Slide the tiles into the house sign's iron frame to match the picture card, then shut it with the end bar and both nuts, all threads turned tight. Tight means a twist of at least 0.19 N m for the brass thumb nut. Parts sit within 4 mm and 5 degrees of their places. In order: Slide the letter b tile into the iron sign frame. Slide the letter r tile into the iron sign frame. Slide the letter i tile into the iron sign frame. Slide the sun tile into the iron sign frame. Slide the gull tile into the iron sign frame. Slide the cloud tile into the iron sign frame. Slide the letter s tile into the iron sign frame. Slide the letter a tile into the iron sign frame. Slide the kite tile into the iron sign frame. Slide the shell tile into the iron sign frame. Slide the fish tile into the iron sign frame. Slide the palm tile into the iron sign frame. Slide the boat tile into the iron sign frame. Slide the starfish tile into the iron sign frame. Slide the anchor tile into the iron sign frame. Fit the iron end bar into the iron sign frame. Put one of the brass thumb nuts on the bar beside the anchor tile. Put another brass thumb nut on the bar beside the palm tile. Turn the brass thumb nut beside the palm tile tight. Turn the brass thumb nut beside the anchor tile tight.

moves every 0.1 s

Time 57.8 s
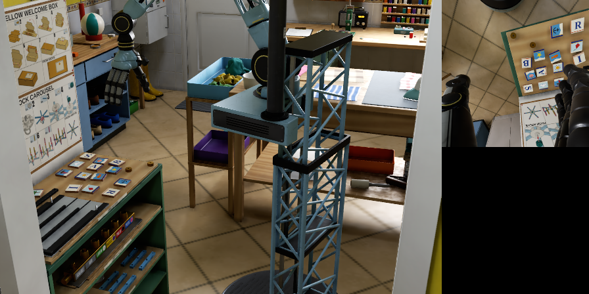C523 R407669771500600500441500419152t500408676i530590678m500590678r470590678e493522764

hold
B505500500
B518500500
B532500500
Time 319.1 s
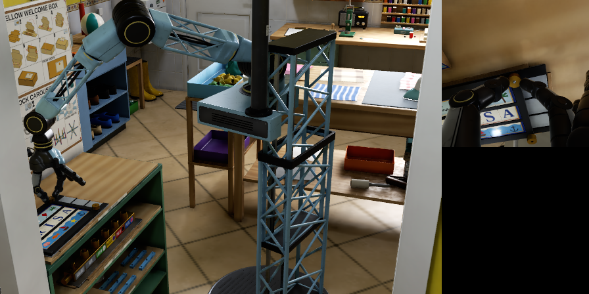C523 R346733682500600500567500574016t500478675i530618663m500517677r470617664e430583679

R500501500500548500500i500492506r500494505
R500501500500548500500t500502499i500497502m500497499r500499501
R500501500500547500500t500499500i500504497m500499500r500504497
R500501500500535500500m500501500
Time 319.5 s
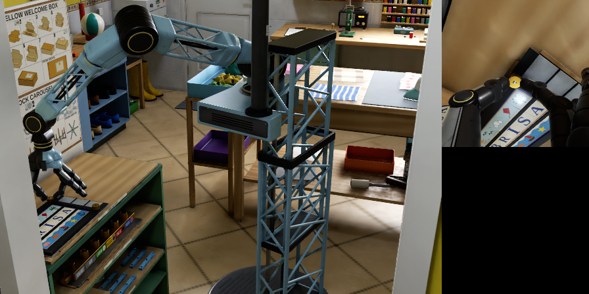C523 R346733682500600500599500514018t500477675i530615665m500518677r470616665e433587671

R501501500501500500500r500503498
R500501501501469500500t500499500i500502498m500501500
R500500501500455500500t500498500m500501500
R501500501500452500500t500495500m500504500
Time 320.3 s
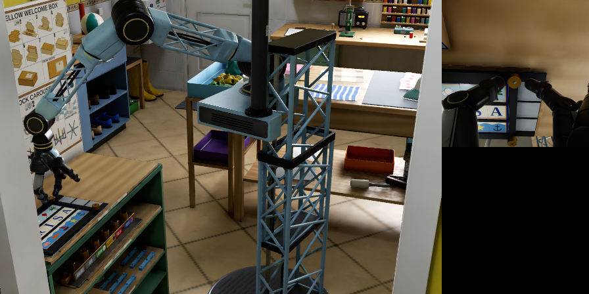C523 R346733682500600500526500597034t500469676i530622659m500527677r470622660e429582682

R500499501500450500500t500502500
R499499500500449500500
R500500500500448500500t500501500
R500500501500448500500
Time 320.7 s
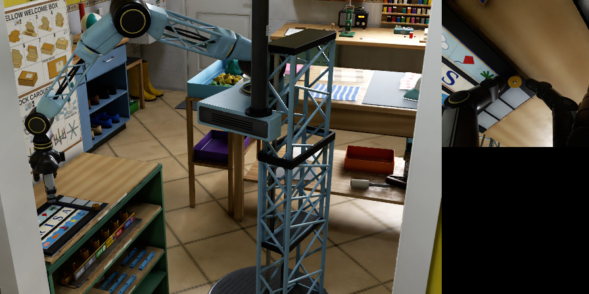C523 R346733682499600500451499587033t500471676i530624657m500527678r470624657e426580691

R500500501500448499500
R500499500500448499500
R500500500500448500500
R500499500500448500500
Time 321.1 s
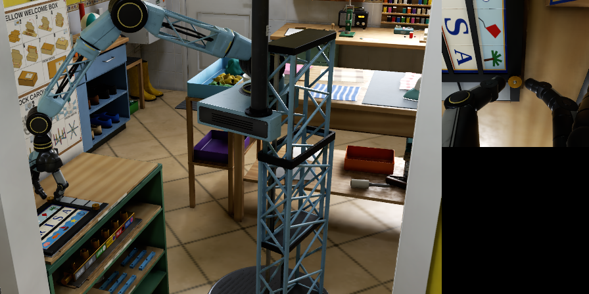C523 R346733682499600501404499528033t500471676i530624657m500527678r470624657e423579702

R500500500500448499500
R500500500500448499500
R501500501500448500500
R500499500500448500500
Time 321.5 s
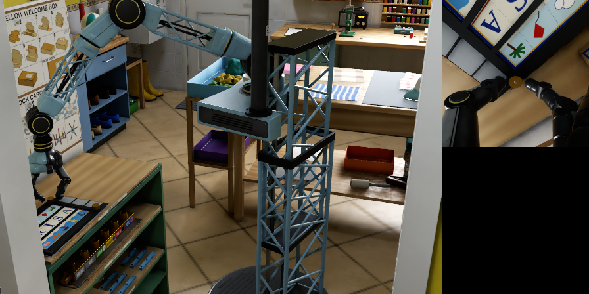C523 R346733682499600501412500452033t500471676i530624657m500527678r470624657e420579712

R500500500500448500500
R500501500500448499500
R501500500500449499500
R501499500500451500500
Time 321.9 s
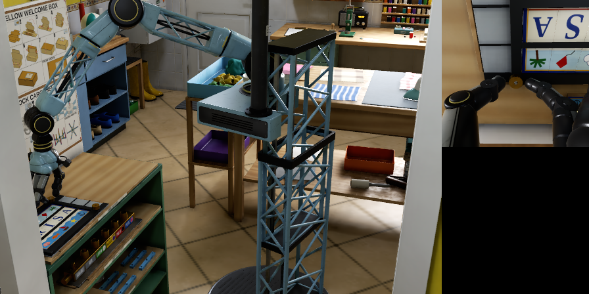C523 R346733682500600501470501405033t500471676i530624657m500527678r470624657e417582722

R501500500500453500500
R501500500500460500500
R500500500500474500500
R500500500500487500500
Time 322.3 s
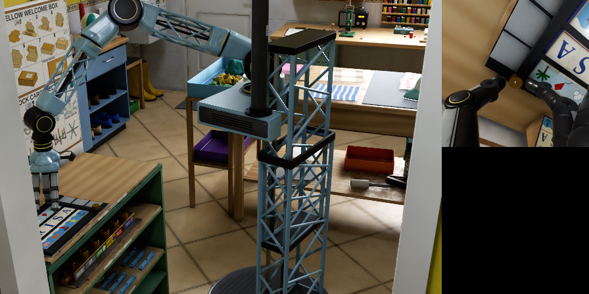C523 R346733682499600501520501402033t500471676i530624657m500527678r470624657e416584729

hold
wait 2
R500500501500500500500
hold
hold
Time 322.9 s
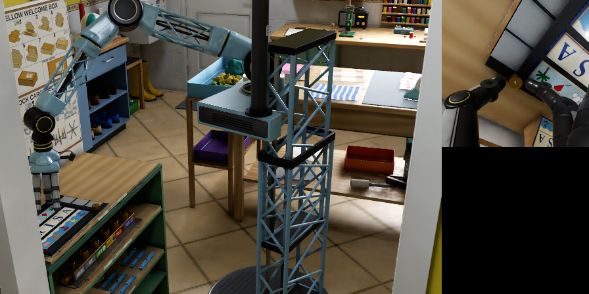C523 R346733682499600501522501402033t500471676i530624657m500527678r470624657e416584730

R500503501494500498500
R499505501489500497500t500502500m500498500
R499505503491500498500t500505500m500495500
R500503501t500505500
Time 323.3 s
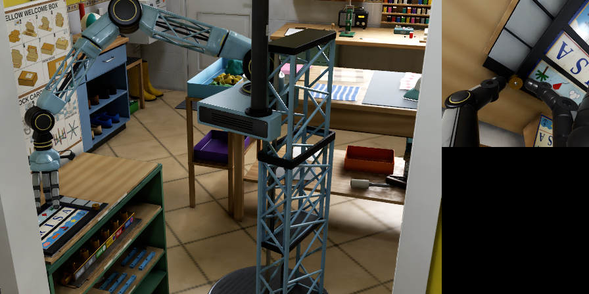C523 R346734683502600490521490403031t500472676i530624657m500526678r470624657e415587739

R501502498t500505500m500495500
Rt500505500m500495500
Rt500501500m500496500
hold
